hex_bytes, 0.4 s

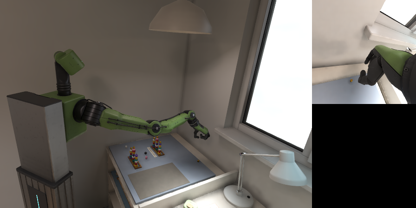R 364 659 1173, 5 99 14, 99 -3 -16, 13, tips 17 27 107, 17 67 108, 6 43 74, -10 40 66. Base. Camera 1624, 2 33 94, 100 -7 0

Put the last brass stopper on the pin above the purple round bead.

7CB7EB996800800800DD8800800800800800800800800800800800800800800800
